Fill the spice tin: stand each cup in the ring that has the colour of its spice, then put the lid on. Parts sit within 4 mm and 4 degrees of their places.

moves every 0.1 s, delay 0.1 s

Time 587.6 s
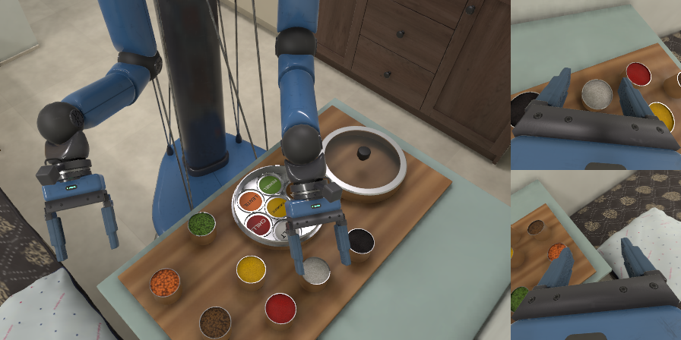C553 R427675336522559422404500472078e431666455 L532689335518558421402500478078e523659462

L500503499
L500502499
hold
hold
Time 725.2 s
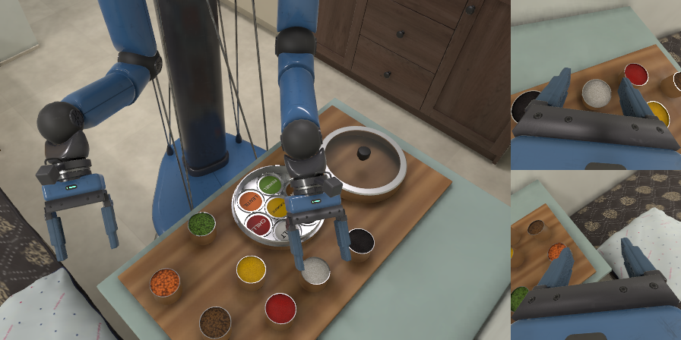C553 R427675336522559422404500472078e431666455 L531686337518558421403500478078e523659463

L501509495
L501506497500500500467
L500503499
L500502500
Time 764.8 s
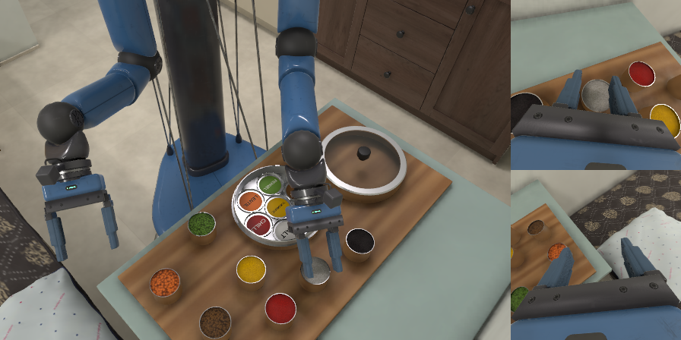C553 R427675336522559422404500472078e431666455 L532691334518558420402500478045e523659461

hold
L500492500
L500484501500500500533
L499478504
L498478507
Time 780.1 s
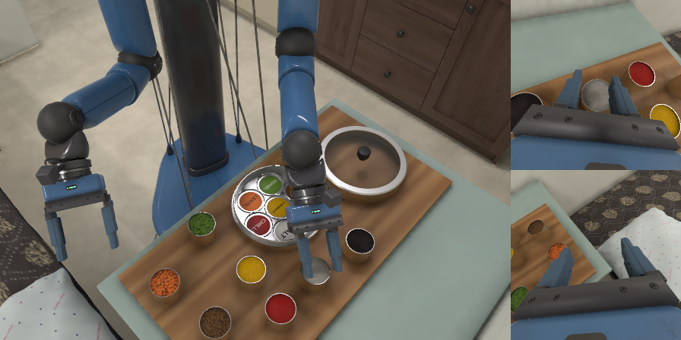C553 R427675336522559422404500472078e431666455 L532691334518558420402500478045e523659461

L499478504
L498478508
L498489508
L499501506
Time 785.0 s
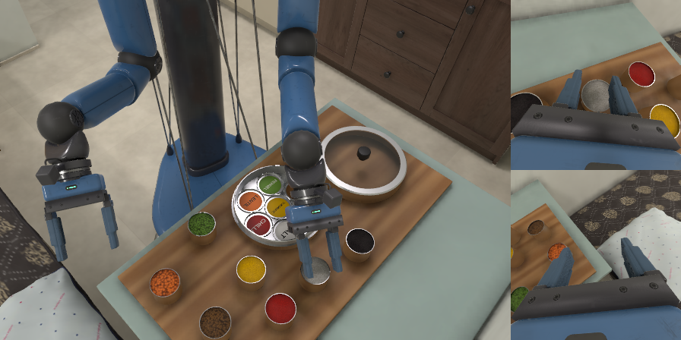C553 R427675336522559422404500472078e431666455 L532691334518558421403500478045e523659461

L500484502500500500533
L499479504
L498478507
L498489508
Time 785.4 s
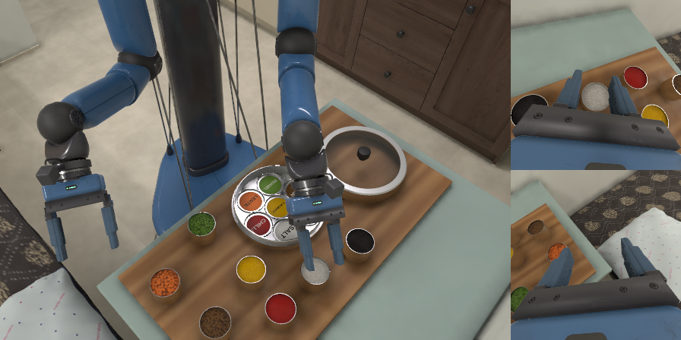C553 R427675336522559422404500472078e431666455 L532684336518558420403500478045e523659462

L499501506
L500504503
L500502501
hold
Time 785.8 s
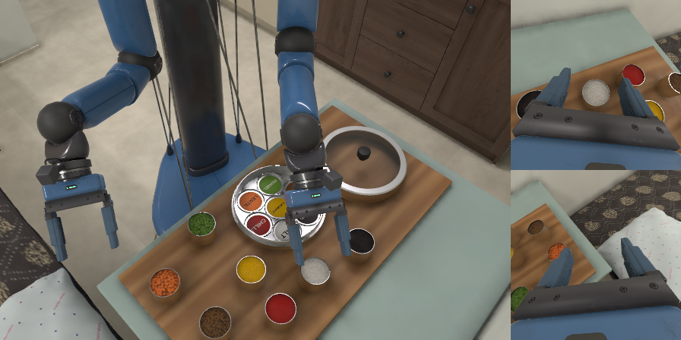C553 R427675336522559422404500472078e431666455 L531683338518558420403500478078e523660464

hold
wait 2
L501506497
L501512495
L502514494
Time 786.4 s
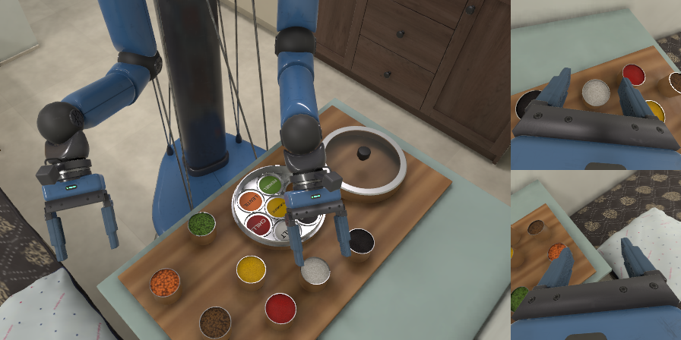C553 R427675336522559422404500472078e431666455 L531684337518558421403500478078e523660463

L501512494
L501509495
L500506497500500500467
L500503499
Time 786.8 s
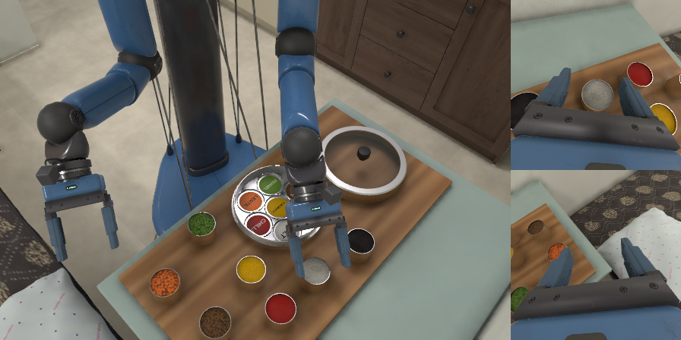C553 R427675336522559422404500472078e431666455 L532690335518558421403500478078e523659461

L500502500
hold
hold
hold
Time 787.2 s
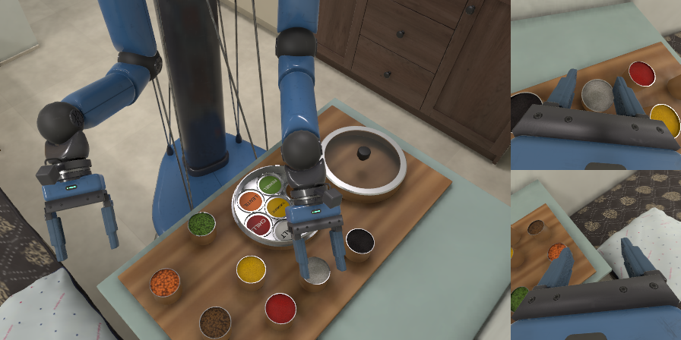C553 R427675336522559422404500472078e431666455 L532691335518558421403500478060e523659461

hold
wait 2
L500492500
L500484501500500500533
L499478504
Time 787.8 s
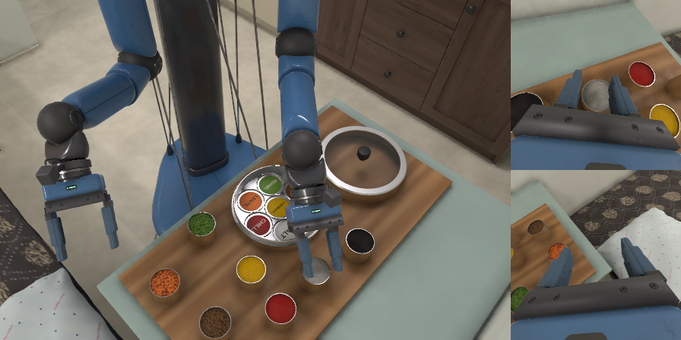C553 R427675336522559422404500472078e431666455 L532690335518558421403500478045e523659461

L498478507
L498489508
L499501507
L500504503
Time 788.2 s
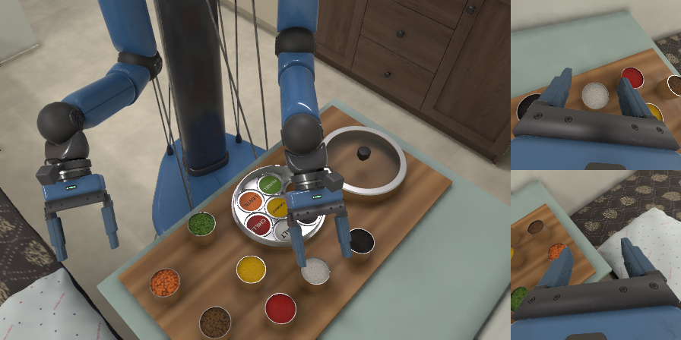C553 R427675336522559422404500472078e431666455 L531682337518558421403500478078e523659463

L500502501
hold
hold
L500506497
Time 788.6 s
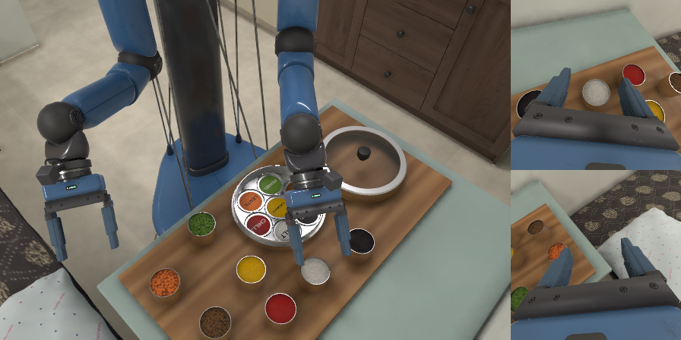C553 R427675336522559422404500472078e431666455 L531683338518558421403500478078e523660464

L501512494
L502514493
L501512494
L501509496
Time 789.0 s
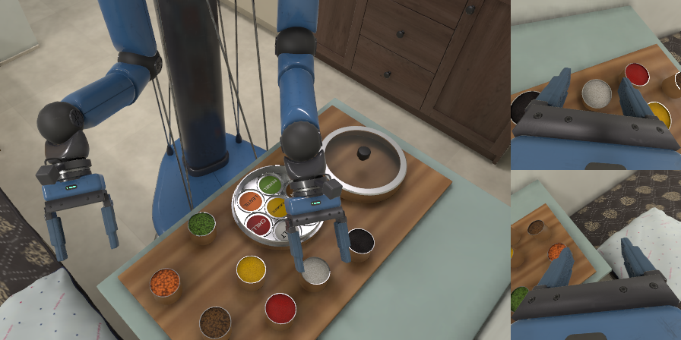C553 R427675336522559422404500472078e431666455 L532688336518558421403500478078e523659462

L500506498500500500467
L500503499
L500502499
hold
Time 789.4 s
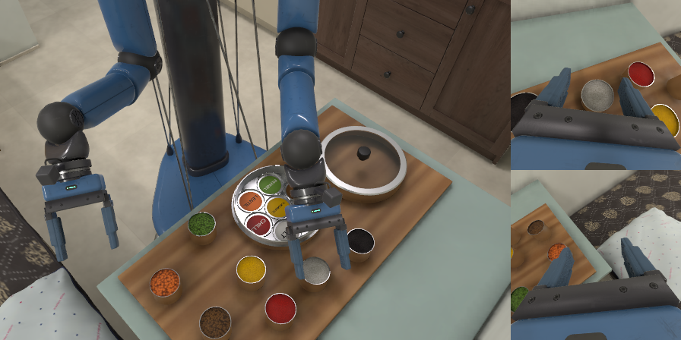C553 R427675336522559422404500472078e431666455 L532691335518558421403500478078e523659461

hold
hold
hold
hold
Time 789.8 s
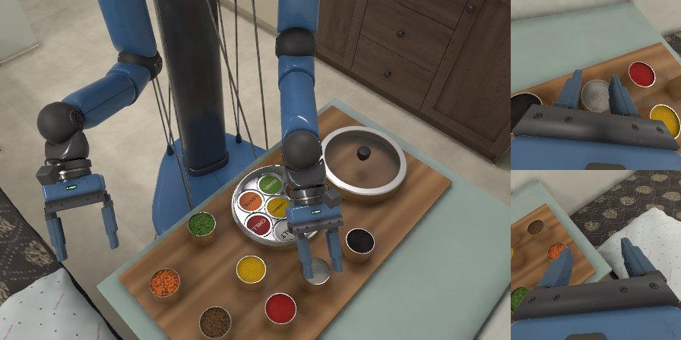C553 R427675336522559422404500472078e431666455 L532691334518558421403500478045e523659461

hold
L500492501
L500484501500500500533
L499479504
L498478508
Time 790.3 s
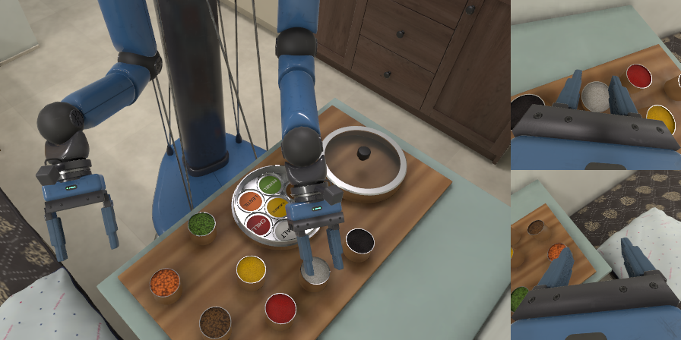C553 R427675336522559422404500472078e431666455 L532688335518558421403500478045e523659461

L498489508
L499501506
L500504503
L500502501
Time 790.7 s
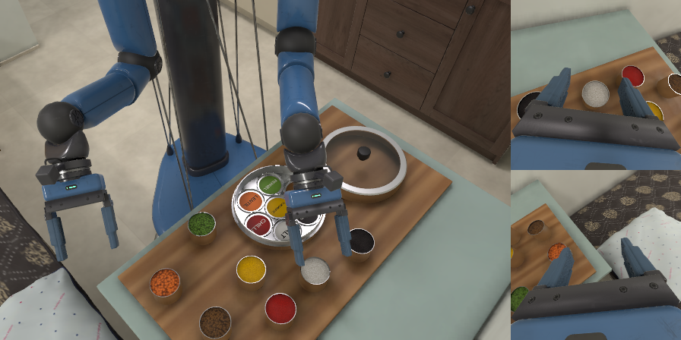C553 R427675336522559422404500472078e431666455 L531683338518558421403500478078e523660463

hold
hold
L501506498
L502512495
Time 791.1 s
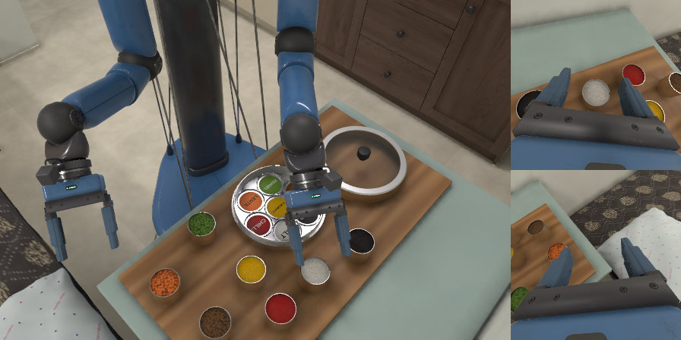C553 R427675336522559422404500472078e431666455 L531683338518558421403500478078e523660464

L502514494
L501512494
L500509495
L500506497499500500467
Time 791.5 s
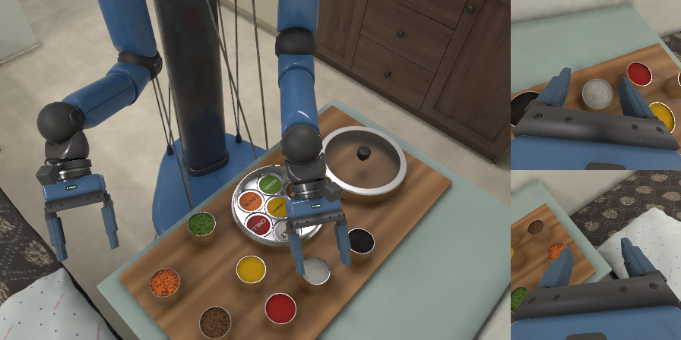C553 R427675336522559422404500472078e431666455 L532689335518558421403500478078e523659462

L500503499
L500502500
hold
hold
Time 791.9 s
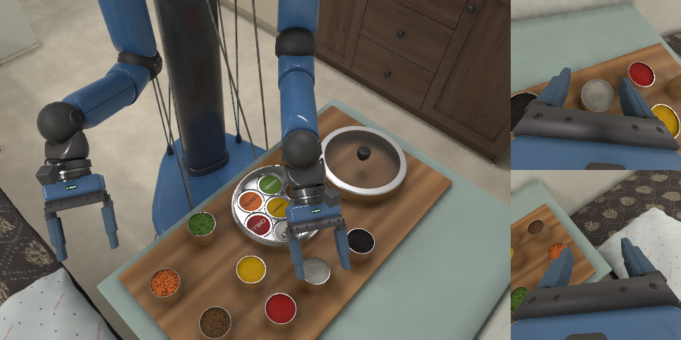C553 R427675336522559422404500472078e431666455 L532691335518557420403500478078e523659461

hold
hold
hold
hold
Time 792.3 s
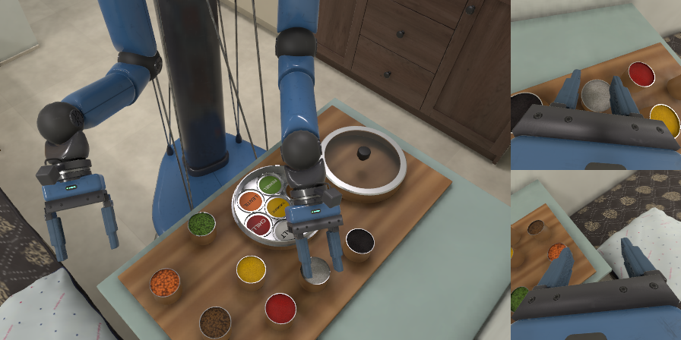C553 R427675336522559422404500472078e431666455 L532691334518557420403500478045e523659461

L500492501
L500484501500500500533
L499479504
L499478507
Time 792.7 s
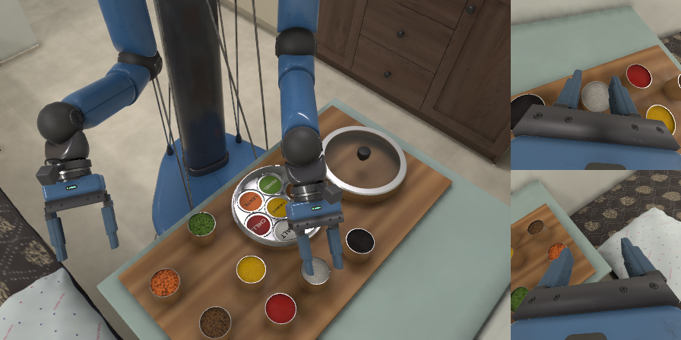C553 R427675336522559422404500472078e431666455 L532687335518557420403500478045e523659461

L498489508
L499501506
L500504504
L500502501
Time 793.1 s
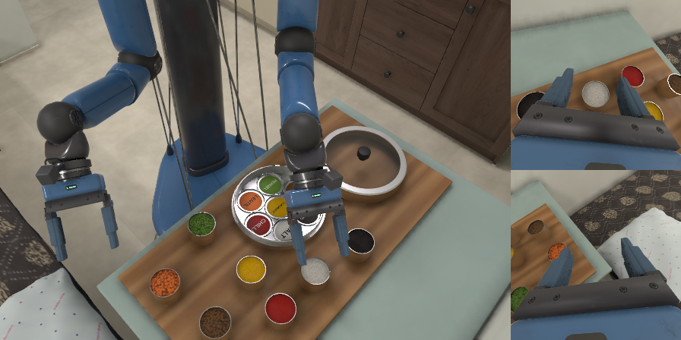C553 R427675336522559422404500472078e431666455 L531683338518557420403500478077e523660464

hold
hold
hold
hold
L501506498
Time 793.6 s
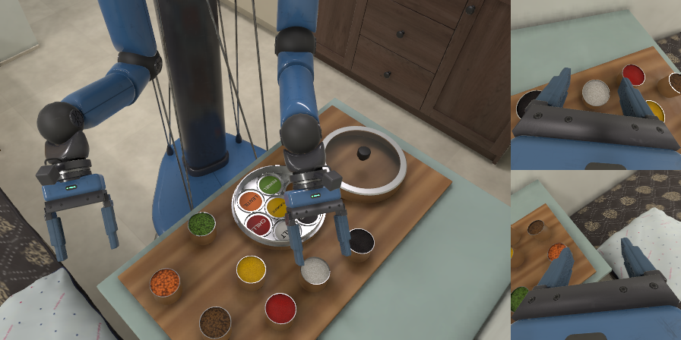C553 R427675336522559422404500472078e431666455 L531683338518557420403500478078e523660464

L501512495
L501514493
L501513494
L501509496
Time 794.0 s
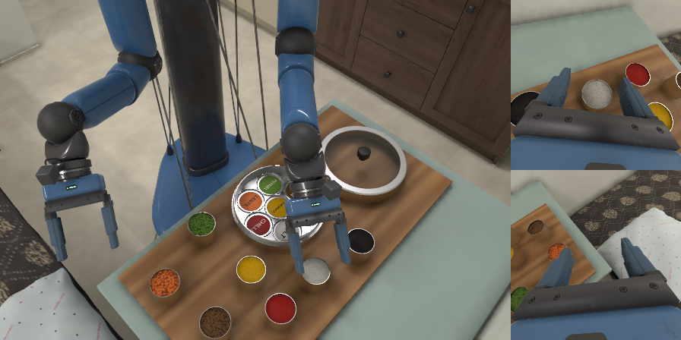C553 R427675336522559422404500472078e431666455 L532688336519557420403500478078e523659463

L501506497500500500467
hold
L500502500
hold
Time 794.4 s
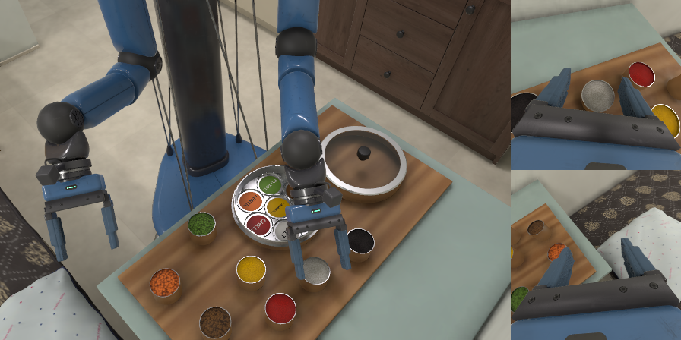C553 R427675336522559422404500472078e431666455 L532691335519557420403500478077e523659461

hold
hold
hold
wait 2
L500492500
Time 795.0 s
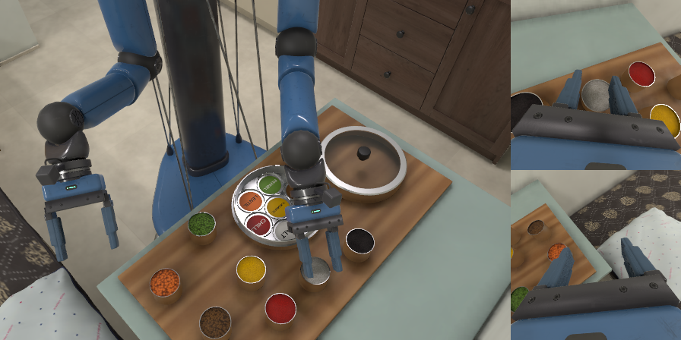C553 R427675336522559422404500472078e431666455 L532691335519557420403500478045e523659461

L500484501500500500533
L499478504
L498478507
L498489508
